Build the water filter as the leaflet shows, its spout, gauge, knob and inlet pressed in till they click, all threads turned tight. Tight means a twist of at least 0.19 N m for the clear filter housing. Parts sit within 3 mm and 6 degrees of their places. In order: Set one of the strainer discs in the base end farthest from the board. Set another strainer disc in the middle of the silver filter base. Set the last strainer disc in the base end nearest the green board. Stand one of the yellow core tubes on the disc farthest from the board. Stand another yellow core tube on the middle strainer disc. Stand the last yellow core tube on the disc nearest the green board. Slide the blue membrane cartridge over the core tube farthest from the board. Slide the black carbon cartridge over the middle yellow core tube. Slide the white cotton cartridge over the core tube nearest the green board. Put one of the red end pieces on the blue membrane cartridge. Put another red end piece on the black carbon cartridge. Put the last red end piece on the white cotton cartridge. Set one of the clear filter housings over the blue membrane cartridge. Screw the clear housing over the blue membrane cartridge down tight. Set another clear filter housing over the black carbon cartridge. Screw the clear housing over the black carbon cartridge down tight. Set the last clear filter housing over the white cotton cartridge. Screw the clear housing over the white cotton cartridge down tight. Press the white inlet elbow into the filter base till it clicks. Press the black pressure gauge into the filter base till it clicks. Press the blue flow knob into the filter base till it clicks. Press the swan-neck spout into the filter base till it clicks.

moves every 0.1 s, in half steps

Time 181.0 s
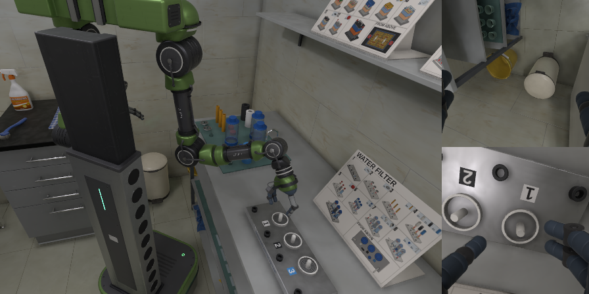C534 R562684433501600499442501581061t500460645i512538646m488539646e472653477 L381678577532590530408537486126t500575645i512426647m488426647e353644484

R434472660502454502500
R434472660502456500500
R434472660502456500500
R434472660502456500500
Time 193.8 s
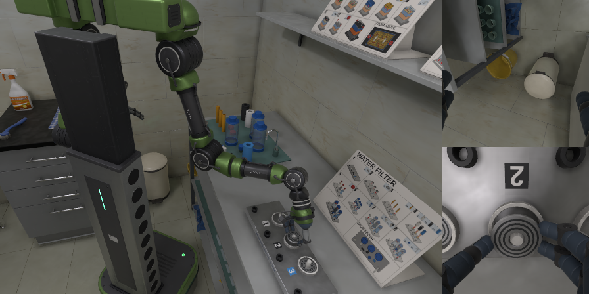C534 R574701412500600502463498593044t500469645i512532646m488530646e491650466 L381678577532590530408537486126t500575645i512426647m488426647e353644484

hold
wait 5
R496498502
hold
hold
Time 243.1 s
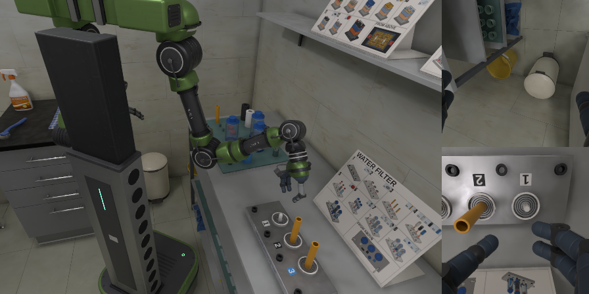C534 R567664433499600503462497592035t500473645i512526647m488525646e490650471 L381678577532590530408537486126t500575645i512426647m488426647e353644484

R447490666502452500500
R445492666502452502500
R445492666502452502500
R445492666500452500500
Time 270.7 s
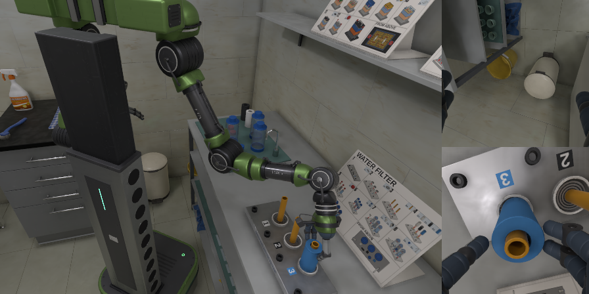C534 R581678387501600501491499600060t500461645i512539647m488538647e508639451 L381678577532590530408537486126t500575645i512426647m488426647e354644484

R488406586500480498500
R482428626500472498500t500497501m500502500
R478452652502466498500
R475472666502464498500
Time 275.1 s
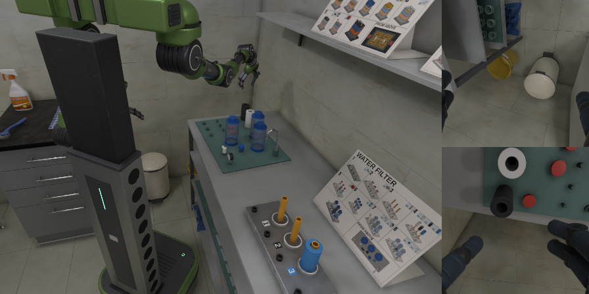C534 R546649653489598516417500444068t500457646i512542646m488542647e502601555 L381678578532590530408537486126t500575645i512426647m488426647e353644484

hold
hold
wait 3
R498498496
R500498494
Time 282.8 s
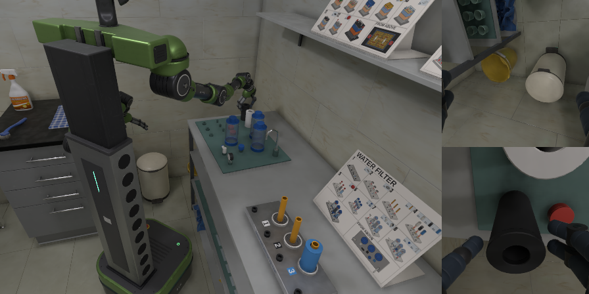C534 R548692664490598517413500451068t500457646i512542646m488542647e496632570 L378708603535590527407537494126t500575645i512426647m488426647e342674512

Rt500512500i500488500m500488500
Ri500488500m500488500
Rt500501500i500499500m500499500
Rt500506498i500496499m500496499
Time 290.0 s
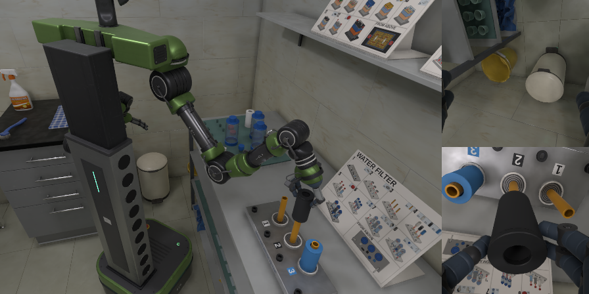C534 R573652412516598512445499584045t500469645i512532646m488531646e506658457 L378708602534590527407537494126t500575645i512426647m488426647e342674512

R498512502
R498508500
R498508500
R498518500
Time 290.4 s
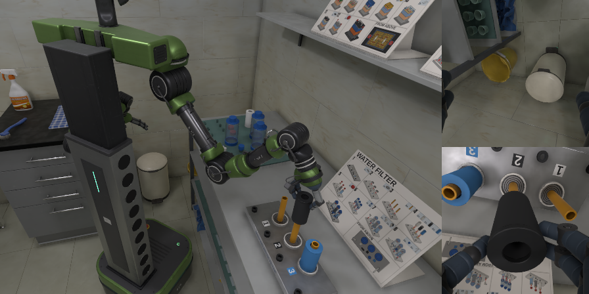C534 R573654412515598512445499584045t500469645i512532646m488529646e505659458 L378708602534590527407537494126t500575645i512426647m488426647e342674512

R498530502
R498548502
R498562502
R498574500
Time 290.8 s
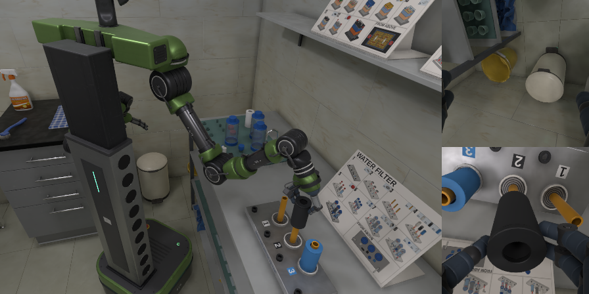C534 R573661412515598512445499584045t500469645i512532646m488529646e503662460 L378708602534590527407537494126t500575645i512426647m488426647e342674512

R498584500
R498586500
R496584500
R496572500
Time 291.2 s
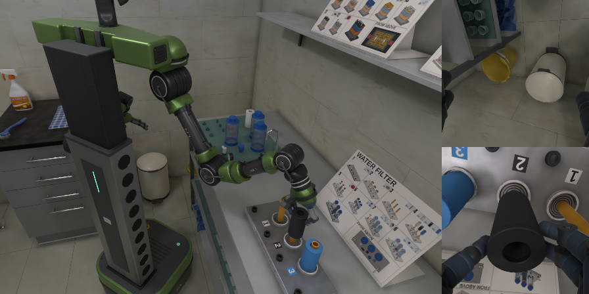C534 R573675412515598512445498584045t500469645i512532646m488529646e498667464 L378708602534590527407537494126t500575645i512426647m488426647e342674512

R498560500
R498546500
R498532500
R498518502
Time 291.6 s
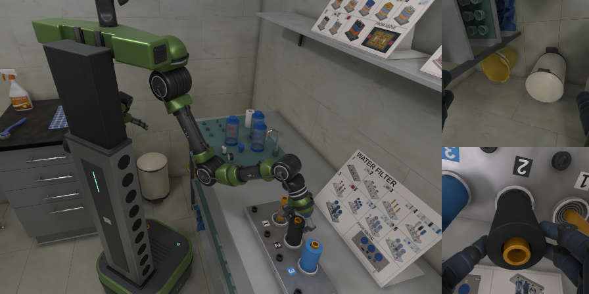C534 R573683411515598512445498584044t500469645i512532646m488528646e495669466 L378708602534590527407537494126t500575645i512426647m488426647e342674512

hold
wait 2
R498498500
hold
hold
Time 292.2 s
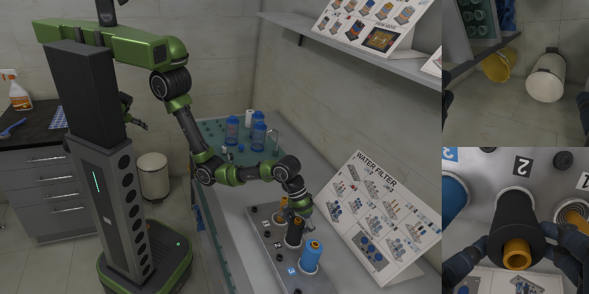C534 R573684412515598512445499584044t500469645i512532646m488528646e495669466 L378708602534590527407537494126t500575645i512426647m488426647e342674512

hold
R498500500t500512498i500487498m500492498
R498502500t500505499i500495499m500497499
Rt500499500i500501500m500501500
R498498502t500498500i500502500m500502500
R498468502t500497500i500503500m500503500
R496434510t500496500i500504500m500504500
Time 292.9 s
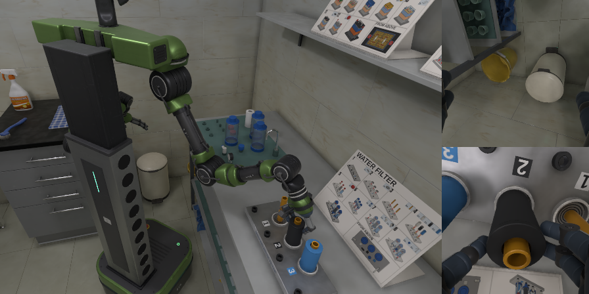C534 R573683412515598512445498584049t500466645i512534646m488530646e495669466 L378708602534590527407537494126t500575645i512426647m488426647e342674512

R496410538500494500500t500491500i500509500m500511500
R492410576500486500500i500507500
R490426610498478502500t500494501
R488448634498474502500
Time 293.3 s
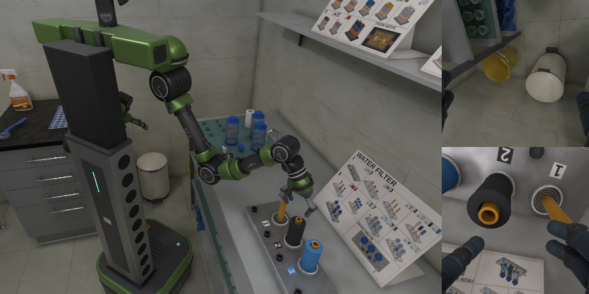C534 R572669423514598512439499579066t500457645i512541646m488540646e498668467 L378708602534590527407537494126t500575645i512426647m488426647e342674512

R486466646498472504500
R486480650498472504500i500500501m500501501
R484484652498472504500
R484488652500472502500
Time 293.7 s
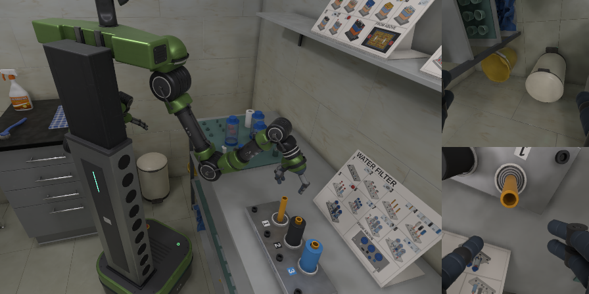C534 R570666446511599512428500570068t500457646i512542647m488542647e497671476 L378708602534590527407537494126t500575645i512426647m488426647e342674512

R484488654500470502500
R484488654500470502500
R486488652498470502500
R486488652498472502500
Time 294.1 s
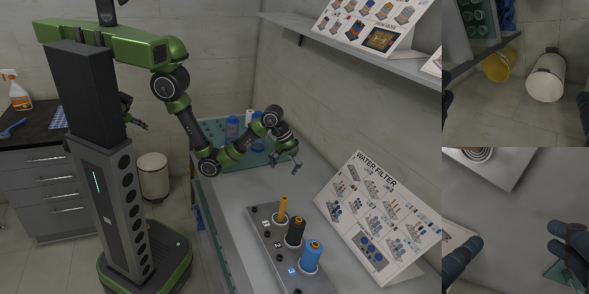C534 R568664467508599512419500559068t500457646i512542647m488542647e495674486 L378708602534590527407537494126t500575645i512426647m488426647e342674512

R484488652498472502500
R484488652498472502500
R484488652498470502500
R484488652498470502500
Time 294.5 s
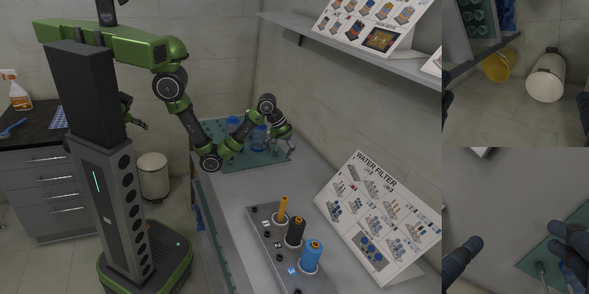C534 R566662494505599511410500544068t500457646i512542647m488542647e495675495 L378708602534590527407537494126t500575645i512426647m488426647e342674512

R484488652498470502500
R484486652498472502500
R484486652498472502500
R484488652498472502500
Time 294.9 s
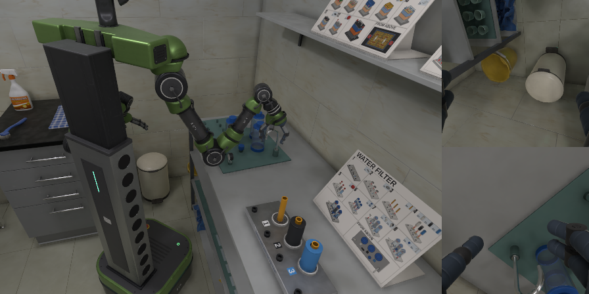C534 R564661518502599510404499529068t500457646i512542647m488542647e495674505 L378708602534590527407537494126t500575645i512426647m488426647e342674512

R484488650498472500500
R484488652498472500500
R484486650498472500500
R484488652498470500500
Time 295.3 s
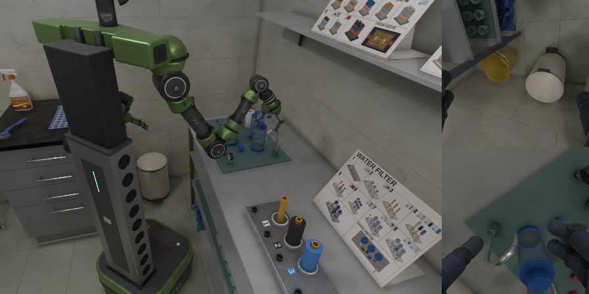C534 R562659542501600508401499514068t500457646i512542647m488542647e497672515 L378708602534590527407537494126t500575645i512426647m488426647e342674512

R482490650498470500500
R482494652498470500500
R482498650498472500500
R484502650498472500500
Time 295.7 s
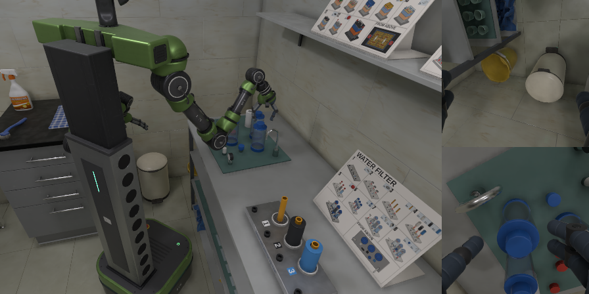C534 R560659566499600506400499498068t500457646i512542647m488542647e497668527 L378708602534590527407537494126t500575645i512426647m488426647e342674512

R484504650498472498500
R484506652498472498500
R484506652498472498500
R484506652498472498500
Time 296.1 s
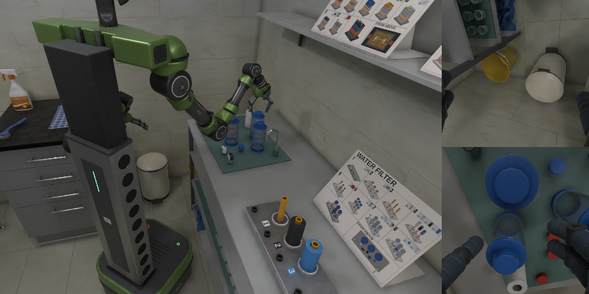C534 R558660590499600504401499483068t500457646i512542647m488542647e497663538 L378708602534590527407537494126t500575645i512426647m488426647e342674512

R484506650498470498500
R484506650498470498500
R484508650498470498500
R484510648500472498500
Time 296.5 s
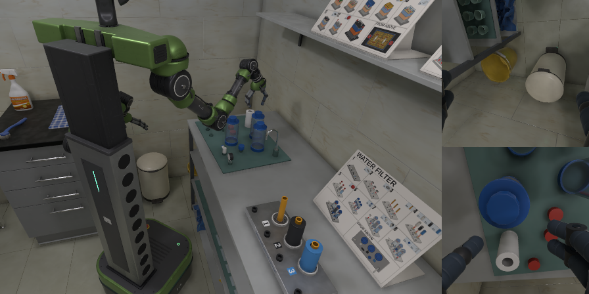C534 R556661614499600501405499467068t500457646i512542647m488542647e496655550 L378708602534590527407537494126t500575645i512426647m488426647e342674512

R486526644500472498500
R486544636500474498500
R488566616500478498500
R490582592500482498500
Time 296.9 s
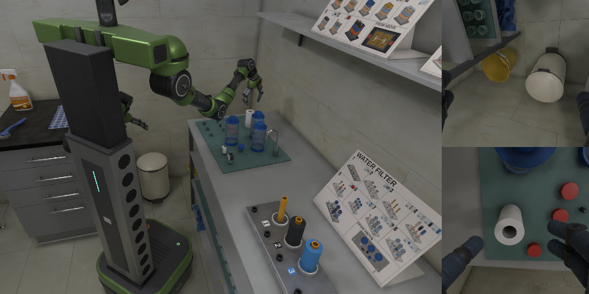C534 R554668635499600500411499455068t500457646i512542647m488542647e496646559 L378708603534590527407537494126t500575645i512426647m488426647e342674512

R494582558
R496572530
R500548510
hold
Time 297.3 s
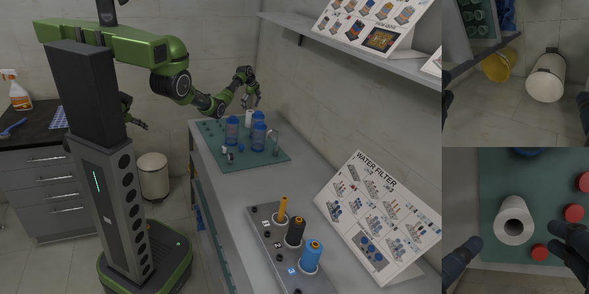C534 R553679641500600500412499452068t500457646i512542647m488542647e494645561 L378708603534590527407537494126t500575645i512426647m488426647e342674512

hold
hold
R498500498
hold
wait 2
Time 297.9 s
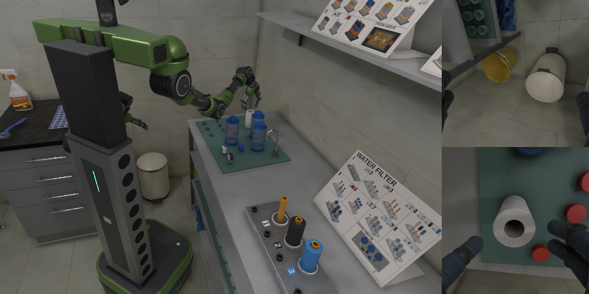C534 R553680641500600500412500452068t500457646i512542647m488542647e494646561 L378708602534590527407537494126t500575645i512426647m488426647e342674512

R500498496
hold
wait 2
R500510498
R500522498500498500500
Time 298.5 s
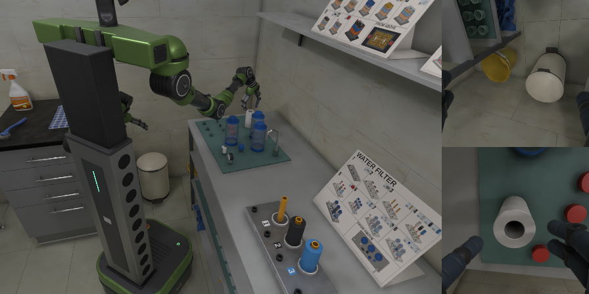C534 R553680641500600500412500452068t500457646i512542647m488542647e494646561 L378708603535590527407537494126t500575645i512426647m488426647e342674512

R500534498
R500540498
R498542498
R498540498
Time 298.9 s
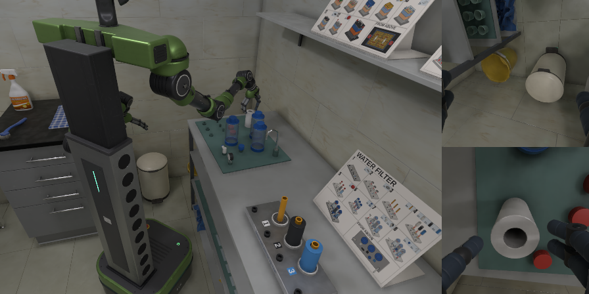C534 R553686641500600500413500451068t500457646i512542647m488542647e494647560 L378708603534590527407537494126t500575645i512426647m488426647e342674512

R498534498
R498526498
hold
hold
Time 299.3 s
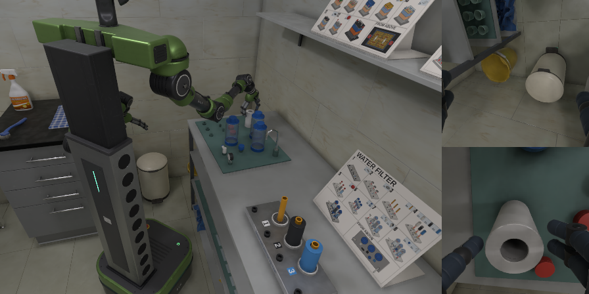C534 R553691641500600500413500451068t500457646i512542647m488542647e493648559 L378708603535590527407537494126t500575645i512426647m488426647e342674512

hold
hold
hold
Rt500508500i500492500m500492500
Rt500512500i500488500m500488500
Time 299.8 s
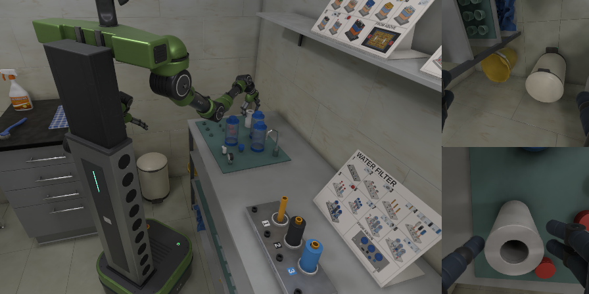C534 R553691641500600500413500451065t500458646i512540647m488541647e493648559 L378708602534590527407537494126t500575645i512426647m488426647e342674512

Rt500512500i500488500m500488500
Rt500503499i500497499m500497499
Rt500508498i500494498m500494498
Rt500514496i500489497m500490497
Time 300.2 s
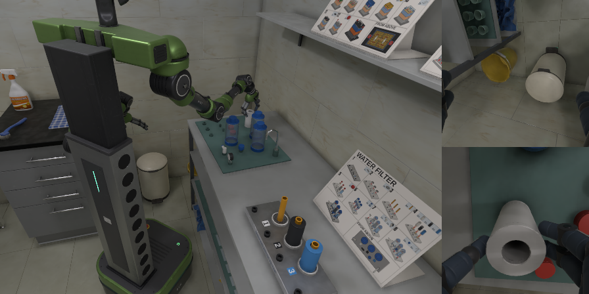C534 R553691641500600500413500451048t500467645i512532646m488532646e493648559 L378708603534590527407537494126t500575645i512426647m488426647e342674512

Rt500517496i500487498m500488498
Ri500487498m500488498
Rm500487498
Ri500486497
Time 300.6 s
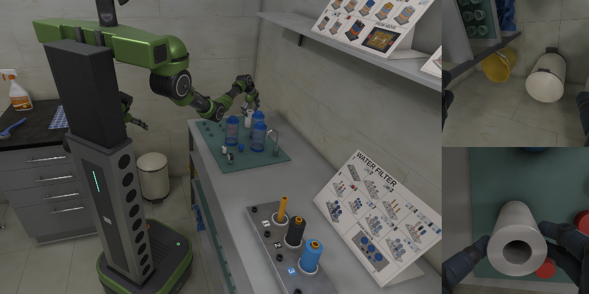C534 R553691641500600500413500451045t500469645i512531647m488531646e493648559 L378708603534590527407537494126t500575645i512426647m488426647e342674512

R506482494502504496500
R520452488506510492500
R538422474512516484500
R554402454516524478500
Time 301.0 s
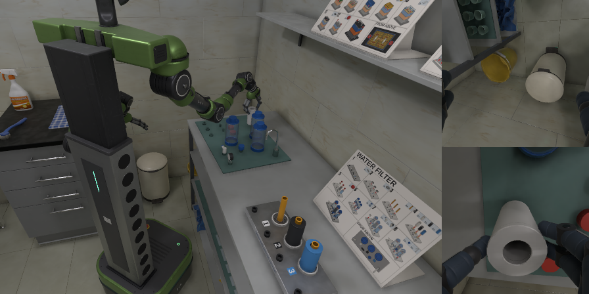C534 R557684639505600504410506456045t500469645i512531646m488531646e493649558 L378708603534590527407537494126t500575645i512426647m488426647e342674512

R566398434518532474500
R570398416520536472500
R566404402520538472500
R562410390520540474500
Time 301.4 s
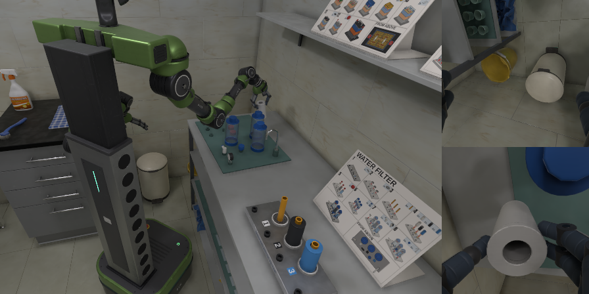C534 R568669626521597512406524475045t500469645i512531646m488531646e494654552 L378708602535590527407537494126t500575645i512426647m488426647e342674512

R554418380520540478500
R548424372518540480500
R542432366518540482500
R536440362516540484500
